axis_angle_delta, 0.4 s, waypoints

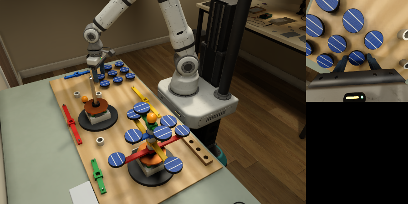R 443 -198 879, 0 0 -100, 71 71 0, 62. Camera 708 792 1508, -39 -67 -63, -87 50 0

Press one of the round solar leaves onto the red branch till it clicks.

position: 0.0 0.0 -0.4
